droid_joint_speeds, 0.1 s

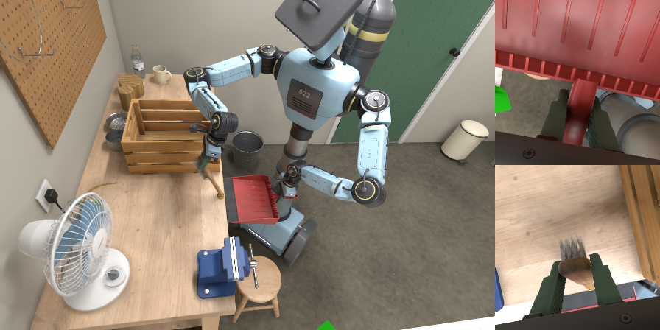R joints 78 31 -80 99 60 -104 109, 501 -170 1075, 25 -26 -93, -71 -70 1, 30. L joints 59 31 -115 119 32 -65 62, 258 78 821, 16 -15 -98, -70 -72 0, 22. Torso joints 402. Camera 1022 337 1851, -59 -35 -73, -60 79 11

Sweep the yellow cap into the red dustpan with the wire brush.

[0.13, -0.07, -0.20, 0.04, 0.12, 0.07, 0.18, 1.00, -0.01, 0.00, 0.00, -0.02, -0.01, 0.01, 0.00, 1.00, 0.005]
